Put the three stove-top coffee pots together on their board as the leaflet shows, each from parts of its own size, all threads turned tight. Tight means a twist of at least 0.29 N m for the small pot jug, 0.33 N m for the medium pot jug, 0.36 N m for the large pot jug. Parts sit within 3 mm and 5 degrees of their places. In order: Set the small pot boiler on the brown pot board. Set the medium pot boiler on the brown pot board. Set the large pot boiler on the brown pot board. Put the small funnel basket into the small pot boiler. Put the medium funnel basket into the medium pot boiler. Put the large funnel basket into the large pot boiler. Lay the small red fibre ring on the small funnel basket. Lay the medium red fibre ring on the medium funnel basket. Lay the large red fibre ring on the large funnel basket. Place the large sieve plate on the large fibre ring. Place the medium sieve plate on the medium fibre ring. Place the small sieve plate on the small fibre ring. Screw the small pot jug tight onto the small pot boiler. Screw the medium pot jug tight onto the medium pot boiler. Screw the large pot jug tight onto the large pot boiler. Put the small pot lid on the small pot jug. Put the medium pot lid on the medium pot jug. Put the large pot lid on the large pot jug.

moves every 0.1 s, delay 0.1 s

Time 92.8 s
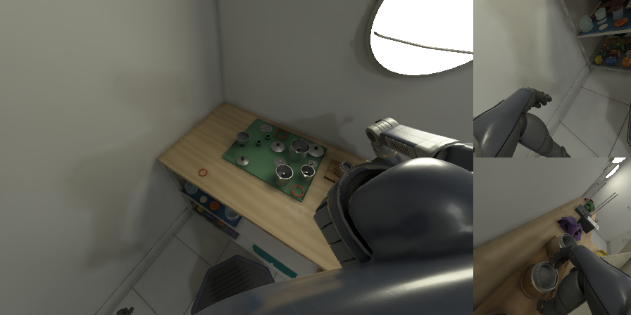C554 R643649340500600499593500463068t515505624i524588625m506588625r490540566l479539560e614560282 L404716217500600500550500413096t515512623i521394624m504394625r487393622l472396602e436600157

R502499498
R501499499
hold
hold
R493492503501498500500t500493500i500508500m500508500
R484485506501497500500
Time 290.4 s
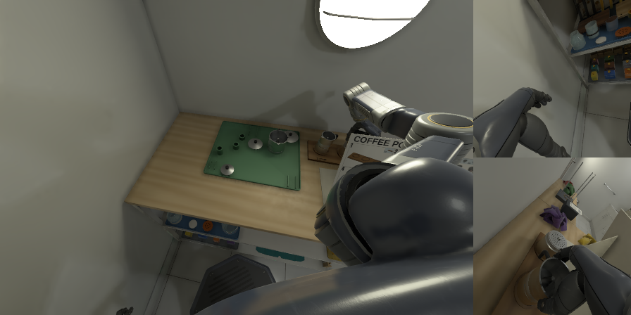C554 R631638376501600501594500467062t515507624i523585625m506584625r490543556l478542551e601565308 L405716217500600500550500413096t515512623i521394624m504394625r487393622l472396602e436600157

R499498498500517501500
R499494498500504501500
R499494499500489500500e510491492
R500496499500477500500e519488479
R499497498500472500500e521488475
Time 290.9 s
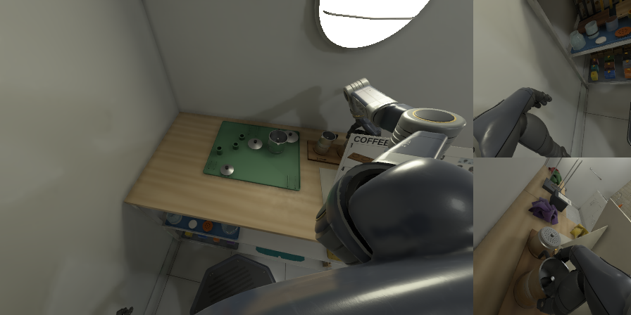C554 R631637376500600500592500460062t515507624i523585625m506584625r490543556l478542551e597566312 L404715217500600500550500413096t515512623i521394624m504394625r487393622l472396602e436600156

R499497498501472500500
R500497498501472500500t502546489m501477493
R500499498500471500500
R500498499500471500500
R499498499500472500500e512493475
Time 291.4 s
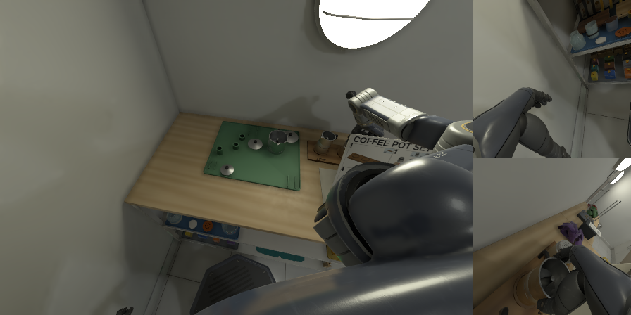C554 R631637376500600500599500514062t515507624i523585625m507584625r490543556l478542551e607562298 L404716217500600500550500413096t515512623i521394624m504394625r487393622l472396602e436600157

R499497498501472500500
R499498498501473501500
R500502499500484501500
R499505499500495500500
R498504499
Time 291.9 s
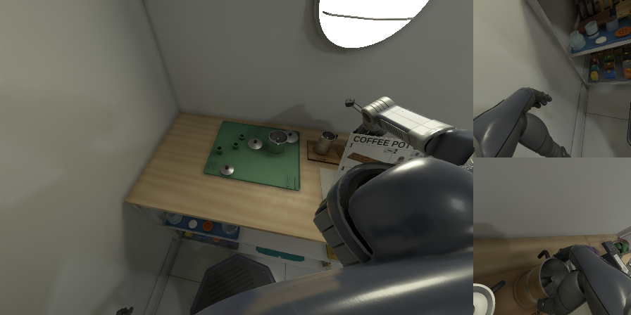C554 R631637376500600500585500552062t515507624i523585625m507584625r490543556l478542551e612561287 L404716217500600500550500413096t515512623i521394624m504394625r487393622l472396602e436600157

hold
hold
hold
R499502499500512501500e496498513
R499502500500525501500
R499502500499530500500
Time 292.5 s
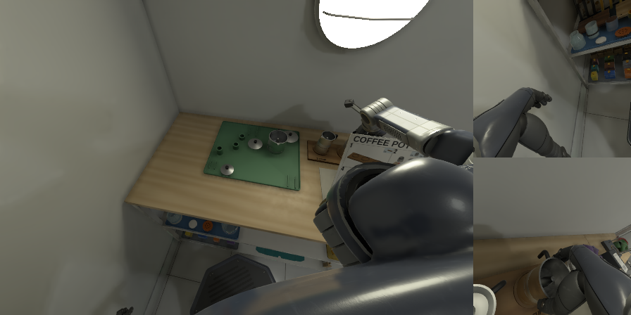C554 R631638376500600501588500547062t514507624i523585625m507584625r490543556l478542551e612561289 L404716217500600500550500413096t515512623i521394624m504394625r487393622l472396602e436600157

R499502499499530500500
R500502499499530501500
R500502499500530501500e484505529
R500502499500530500500
R500502499499530500500
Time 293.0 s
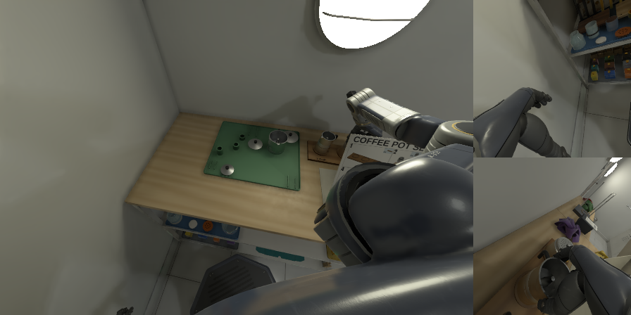C554 R631638376500600501600500494062t514507624i523585625m507584625r490543556l478542551e605564302 L405716217500600500550500413096t515512623i521394624m504394625r487393622l472396602e436601157

R500502499499530501500
R500501499500528501500
R499498499500518500500t505546489i498475496m499477494
R499495498499505500500
R500494498500489500500
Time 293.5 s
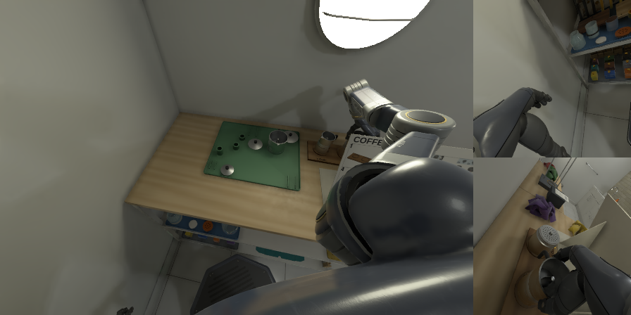C554 R631638376500600501586500449062t514507624i523585625m507584625r490543556l478542551e595568315 L405716217500600500550500413096t515512623i521394624m504394625r487393622l472396602e436601157

R500495498500477500500e521490477
R499497497500472500500e522488474
R499497498500471500500
R500497499500471500500
R500498499500472500500
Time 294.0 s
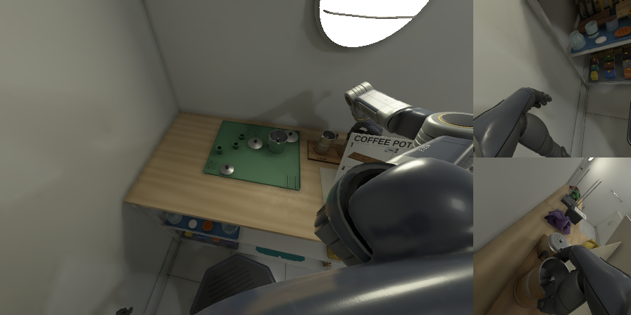C554 R631636376500600500599500486062t515507624i523585625m506584625r490543556l478542551e604562304 L404715217500600500550500413096t515512623i521394624m504394625r487393622l472396602e436600156

R500498499501472500500e514493474
R499498499501471501500
R499498498500471500500
R499499498500474500500e509496478
R499501499501484500500
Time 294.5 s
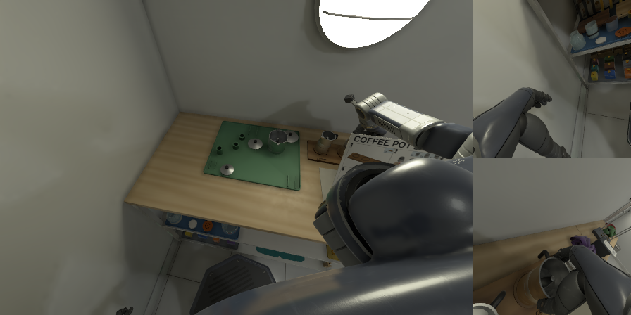C554 R631637376500600500594500535062t515507624i523585625m506584625r490543556l478542551e611561290 L404715217500600500550500413096t515512623i521394624m504394625r487393622l472396602e436600157

R499504499501497501500
R499504499500512501500
R499502499500523500500
R499502499499529500500
R499502499499530501500e487502529
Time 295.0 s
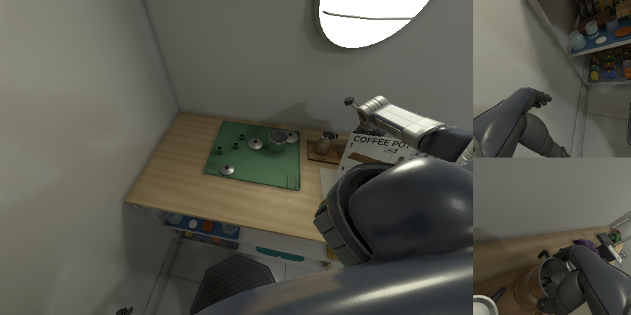C554 R631638376500600501593499538062t515507624i523585625m506584625r490543556l478542551e611561291 L404715217500600500550500413096t515512623i521394624m504394625r487393622l472396602e436600157

R499502499500530501500
R500502499500530500500
R500502499499530501500
R500502499499530501500
R500502499500529501500
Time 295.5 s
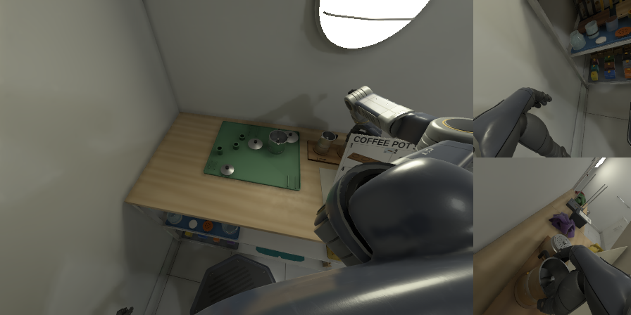C554 R631638376500600501599500483062t515507624i523585625m506584625r490543556l478542551e603565305 L405716217500600500550500413096t515512623i521394624m504394625r487393622l472396602e436600157

R499501499500527500500
R499498499499518500500
R500494499500505501500
R500494499500489501500e511490489
R499496498500477500500
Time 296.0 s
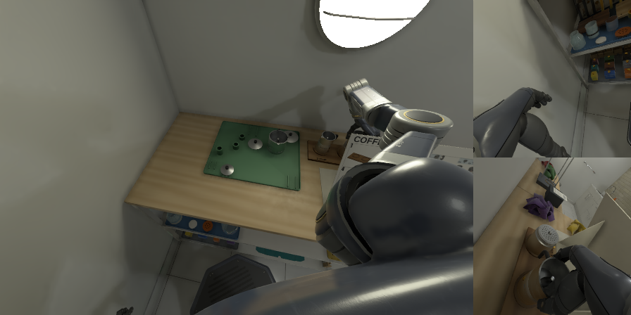C554 R631638376500600500586500449062t515507624i523585625m506584625r490543556l478542551e595568314 L404716217500600500550500413096t515512623i521394624m504394625r487393622l472396602e436600156

R499497497500472500500
R500497498501471500500
R500498499501471500500e518492474
R499498499500471500500
R499498499500472500500
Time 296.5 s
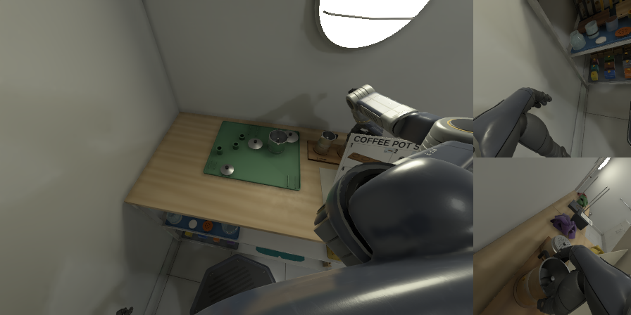C554 R631637376500600500600500497062t515507624i523585625m506584625r490543556l478542551e605563301 L404715217500600500550500413096t515512623i521394624m504394625r487393622l472396602e436600157

R500497498501472500500e513494473
R499497498501471500500
R499498498500473500500
R499502499500484500500
R499505499e501501496
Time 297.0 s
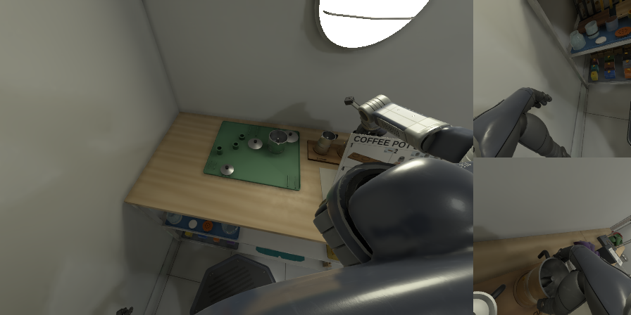C554 R631637376500600500587500549062t515507624i523585625m506584625r490543556l478542551e612561288 L404715217500600500550500413096t515512623i521394624m504394625r487393622l472396602e436600157

R499504499e500499500
hold
R499501499500500501500
hold
hold
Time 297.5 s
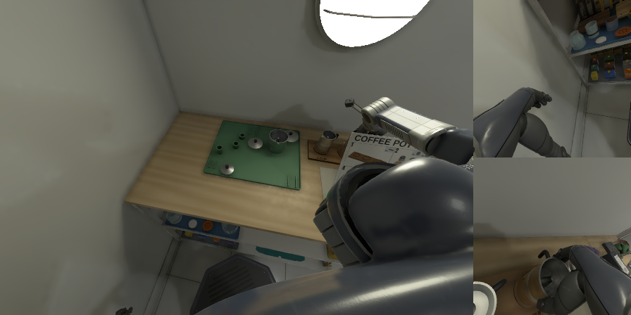C554 R631637376500600501585500553062t515507624i523585625m506584625r490543556l478542551e612560287 L404715217500600500550500413096t515512623i521394624m504394625r487393622l472396602e436599156

R499501499499513500500
R499502499499525500500
R499502500500529501500e490503525
R500501500500530501500
R500501500499530501500
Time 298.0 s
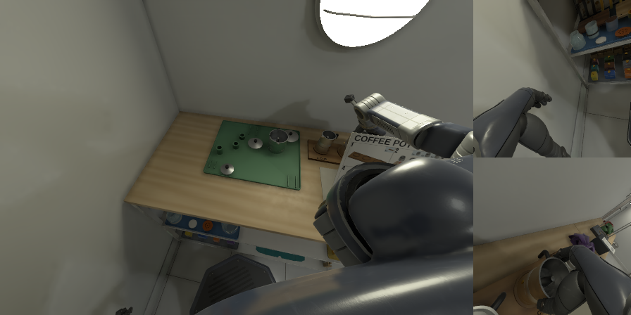C554 R631637376500600501596500527062t515507624i523585625m506584625r490543556l478542551e610560294 L405714217500600500550500413096t515512623i521394624m504394625r487393622l472396602e436599156

R499502500499529500500
R499502499500529500500
R500502499500530501500e480507528
R500502499499530501500
R500501499499527501500
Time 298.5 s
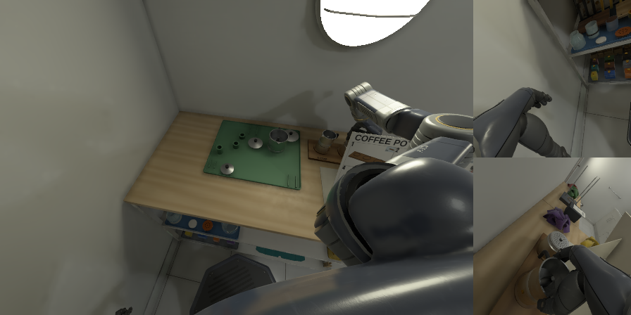C554 R631637376500600501596500472062t515507624i523585625m506584625r490543556l478542551e601564308 L405714217500600500550500414096t515512623i521394624m504394625r487393622l472396602e436599156

R499497499500517501500
R499494499500504500500
R499494499500489500500
R500495498500477500500
R500497497501472500500e523488473
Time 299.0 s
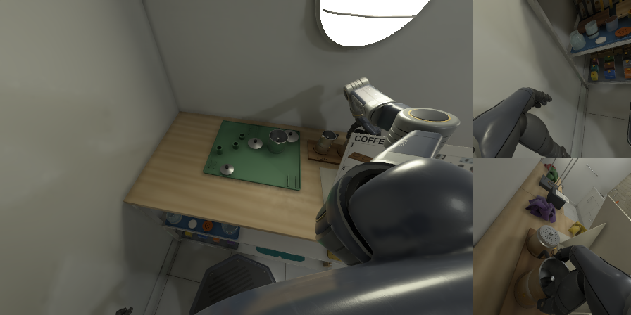C554 R631637376500600500589500455062t515507624i523585625m506584625r490543556l478542551e597566312 L404715217500600500550500413096t515512623i521394624m504394625r487393622l472396602e436599156

R499498498501471500500
R499497499500471500500
R500497499500471500500
R500498499500472500500e514492473
R500498498500472500500
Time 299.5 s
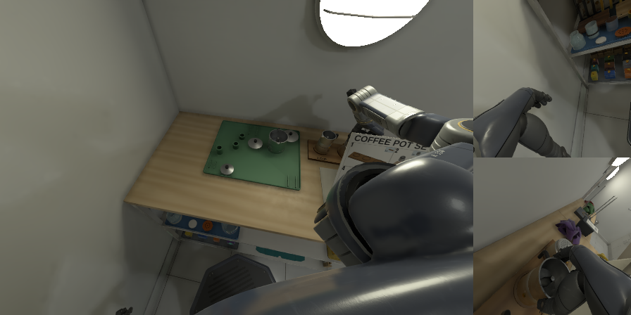C554 R631636376500600500600500508062t515507624i523585625m506584625r490543556l478542551e607562298 L404715217500600500550500413096t515512623i521394624m504394625r487393622l472396602e436599156

R499497498501471501500
R499498498501473501500
R500502499500484500500e504499488
R499505499500495500500t502545489
R498504499
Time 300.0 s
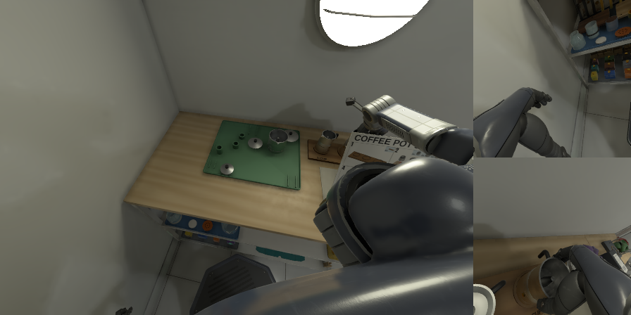C554 R631636376500600500585500553062t516507624i523585625m506584625r490543556l478542551e612560287 L404714217500600500550500414096t515512623i521394624m504394625r487393622l472396602e436599157

hold
hold
R499509499
R499516499500502501500
R499516499499513501500
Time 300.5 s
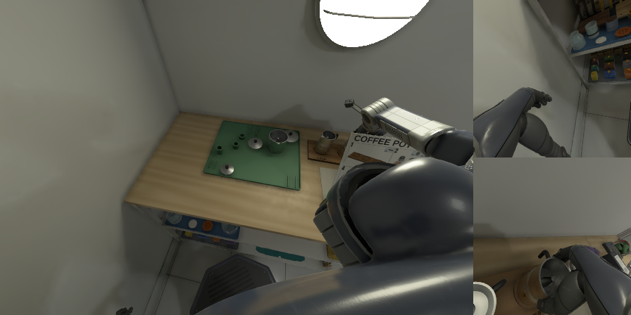C554 R631638376500600501585499553062t515507624i523584625m506584625r490543556l478542551e612561287 L405715217500600500550500413096t515512623i521394624m504394625r487393622l472396602e436600157

R499516500498525501500t504546489i499476497e490508525
R499516500498531501500e488509527
R499516499499533501500e486511528
R499515499499533502500e484512529
R500515499498533502500e480513532
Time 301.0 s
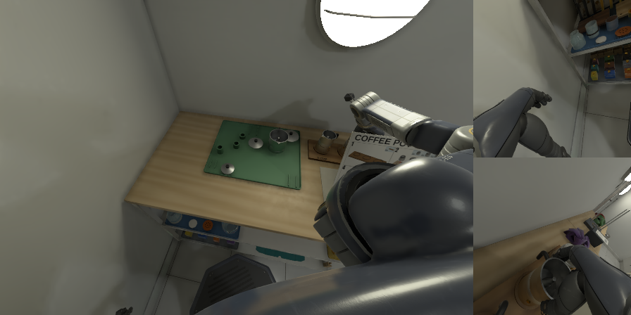C553 R632637377502600502598498520061t509507624i525583625m507584624r490544556l478542551e609563298 L405715218500600501550500413096t515512623i521394624m504394625r487393622l472396602e437599157

R499515498499533503500e479514531
R497515498499533503500
R498515498499534502500
R498515498500532502500
R497515498500520503500
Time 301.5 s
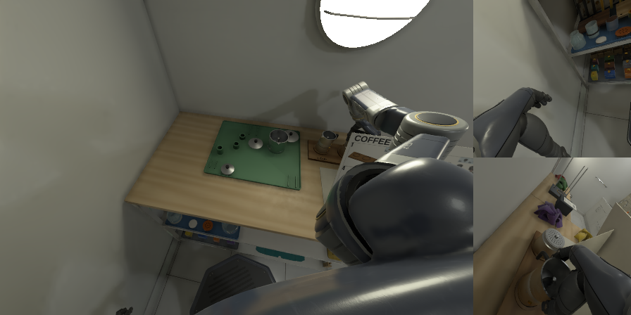C553 R633638377502600501593498463061t507508623i526583625m508585624r490544556l478542551e597568314 L405715218500600500550500413096t515512623i521394624m504394625r487393622l472396602e437600157

R497515498500509503500
hold
hold
R497507498
R497501498
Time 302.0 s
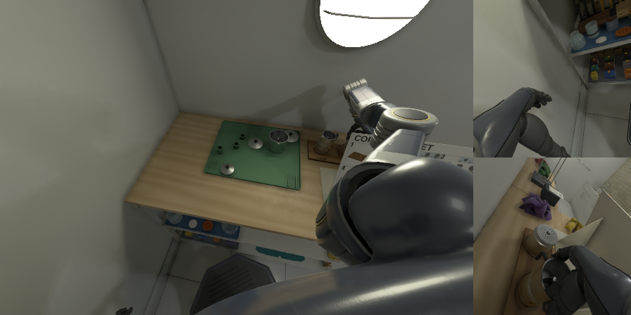C553 R633638377502600500583498444061t505508623i526583625m508585624r490544556l478542551e592569319 L405715218500600500550500413096t515512623i521394624m504394625r487393622l472396602e437600157

R498500499t510545489
R498500498
R497500498
hold
Rt507545489m499477495
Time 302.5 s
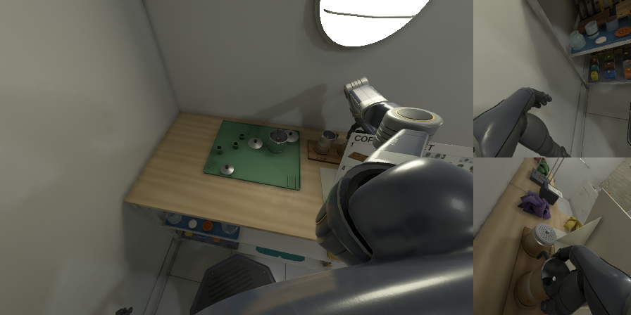C554 R632637376501600500582499442061t509508624i525584625m507585625r490544556l478542551e592569317 L404715217500600500550500413096t515512623i521394624m504394625r487393622l472396602e436599156

R500499499500500500500
hold
R499499499t506545489
hold
Rt504535495i498482498m499482497
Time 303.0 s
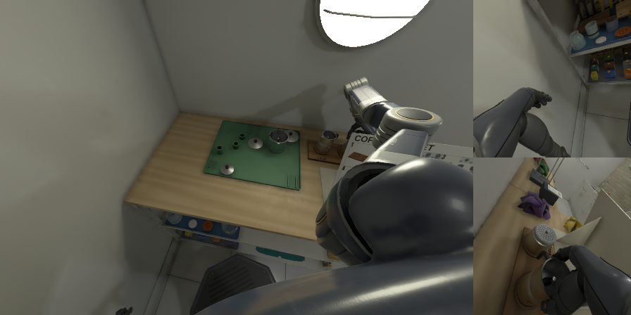C554 R632637376501600500582499442061t508508623i525584626m507585625r490544556l478542551e592569317 L404715217500600500550500413096t515512623i521394624m504394625r487393622l472396602e436599156

Rt502512500i499494500m500494500
Rt501499500i500501500m500501500
Rt501498500i500502500m500502500
Rt501497500i500503500m500503500
Rt500497500i500504500m500504500
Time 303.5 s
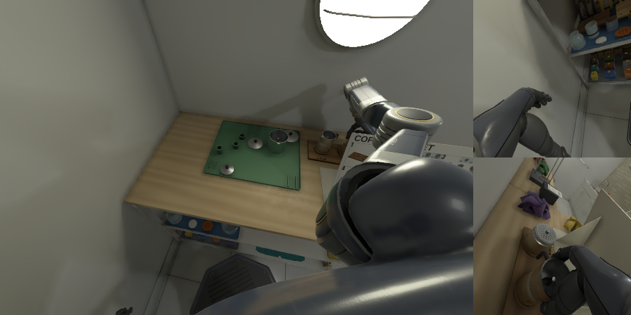C554 R631637376501600500582499442067t508505623i526586626m507587625r490544556l478542551e592569317 L404715217500600500550500413096t515512623i521394624m504394625r487393622l472396602e436599156

Rt503489500i499512500m500511500r500498503l500499504
Rt505488500i499512500m499513500r500499503l500499503
Rt505492501m499508500r500499505l501498506
Rt504498501i499503500r500499503l500500503
Ri499500500r500497504l500500503
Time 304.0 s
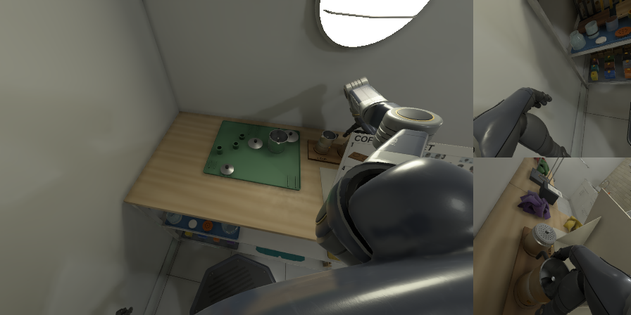C554 R631637376501600500582499442092t513492624i525599626m507600625r490542560l478540555e592569317 L404715217500600500550500413096t515512623i521394624m504394625r487393622l472396602e436599156

R499499499r500498504l500500502
R498498499501500501500t501501500r500499504
R499497499r500500502
R500496499r500500502l501500501
hold
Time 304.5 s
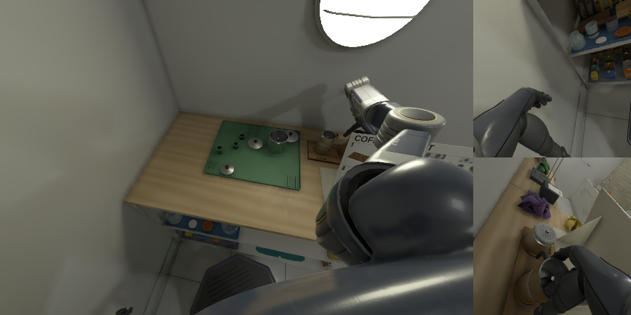C554 R631637376500600501582500442090t515494625i524599626m506600625r490540565l478540558e593568317 L404715217500600500550500413096t515512623i521394624m504394625r487393622l472396602e436599156

hold
Rr500501500l500499501
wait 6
R500497498t500494499i500507499m500506500
R500495498
R500493499t500494499
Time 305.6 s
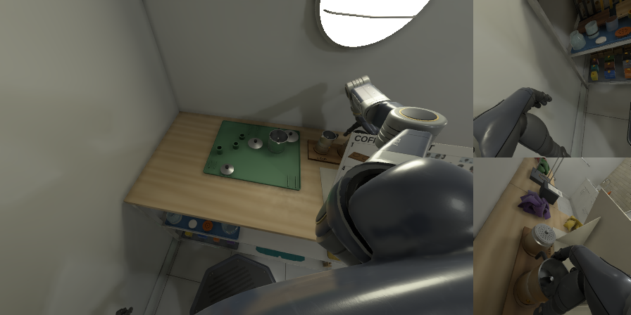C554 R631636376500600501582500442096t515492624i524603625m507603625r490540566l479539560e593568317 L404715217500600500550500413096t515512623i521394624m504394625r487393622l472396602e436599156

R500492499m500502500
R499490499
R499488499
R500486499
R499485499
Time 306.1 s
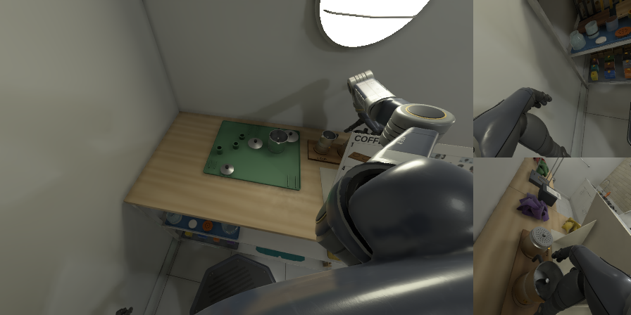C554 R631631376500600501582500442096t515487623i524606624m507606625r490540566l479539560e594566316 L404715217500600500550500413096t515512623i521394624m504394625r487393622l472396602e436599156

R495485499500498500500
R491486500500496500500
R487489501500494500500
R484491502500493500500
R482492502500492500500
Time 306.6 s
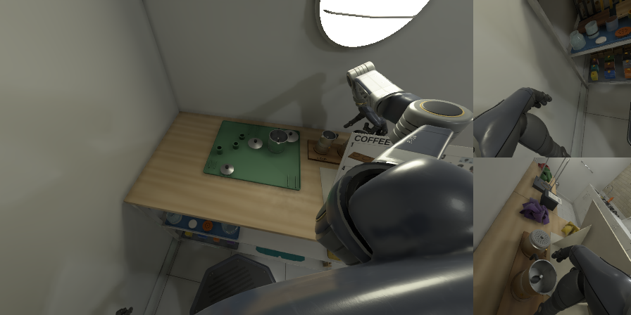C554 R627624377500600500585500448096t515488623i524606624m507606625r490540566l479539560e596562314 L404715217500600500550500413096t515512623i521394624m504394625r487393622l472396602e436599156

R480494502500491500500e504492496
R479495502500491500500e503492496 Le500499501
R479495502500490500500e503495496
R477495502500489500500e503495496
R475495502500489500500
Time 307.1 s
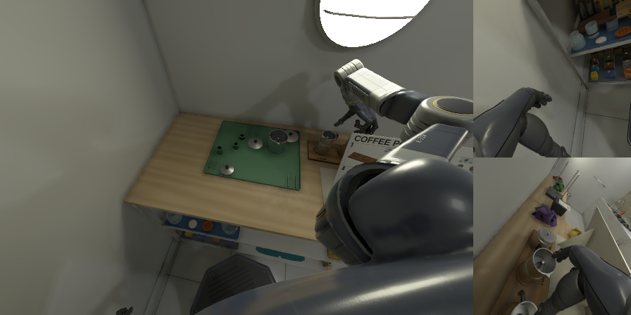C554 R616622379500600500593500464096t515488623i524606624m507606625r490540566l479539560e598558311 L404715217500600500550500413096t515512623i521394624m504394625r487393622l472396602e436599156

R474496503500488500500
R473497503500487501500
R472497504500487501500
R471498504500486500500
R469499504500485500500e497494503
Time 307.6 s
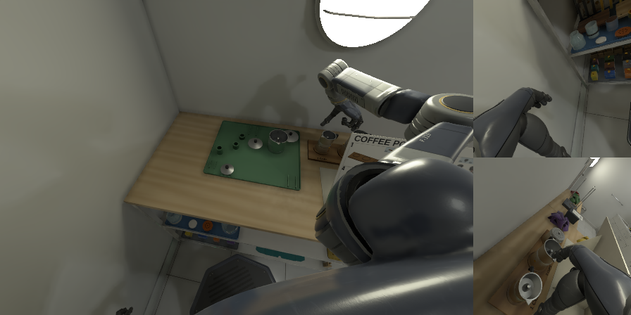C554 R601620381500600500599500488096t515488623i524606624m507606625r490540566l479539560e599557311 L404715217500600500550500413096t515512623i521394624m504394625r487393622l472396602e436600156

R467499504500485500500
R466500504500484500500
R465500504500484500500
R464502504500484500500
R463504505500483500500e492499509
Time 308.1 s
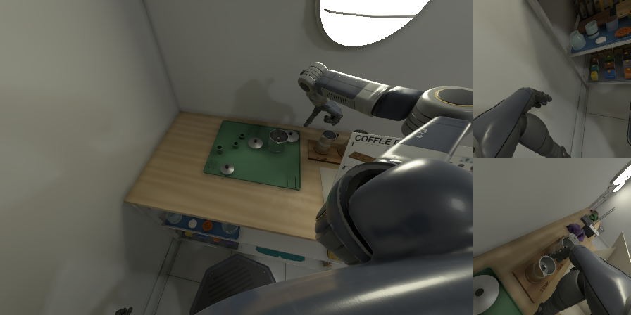C554 R582620384501600500598499518096t515488623i524606624m507606625r490540566l479539560e597555313 L404714217500600500550500413096t515512623i521394624m504394625r487393622l472396602e436599156

R463506505500482500500e492498508
R464507505500483500500
R464509504500483500500
R464512504500483501500
R467519504500484500500
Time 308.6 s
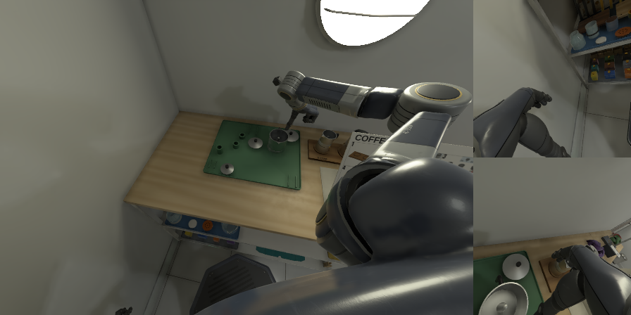C554 R562624387501600500587499549096t515488623i524606624m507606625r490540566l479539560e592555318 L405714217500600500550500413096t515512623i521394624m504394625r487393622l472396602e436599156

R472523503500487500500e491509509
R482522502500492500500
R492518501501496500500
R497510499
hold
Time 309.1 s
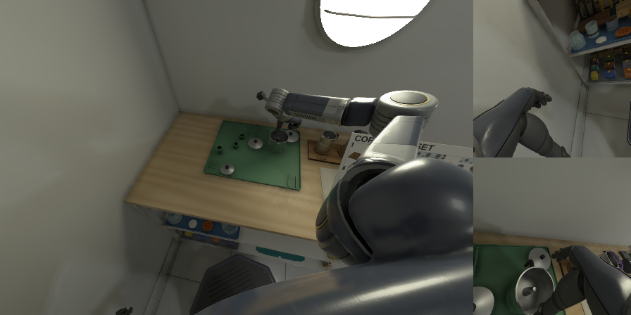C554 R551636388501600500577499563096t515488623i524606624m507606625r490540566l479539560e587562322 L405715217500600500550500413096t515512623i521394624m504394625r487393622l472396602e436599156

hold
hold
R493508498
R488516497499500501500
R491519497
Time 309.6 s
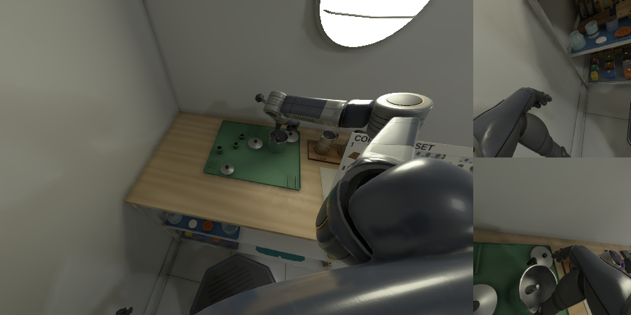C554 R549639388500600500577500563096t515488623i524606624m507606625r490540566l479539560e587563323 L405715217500600500550500413096t515512623i521394624m504394625r487393622l472396602e436599156

R497518499
R500514499e496507502
R501510498e498503501
R500505499501500500500
R500501499
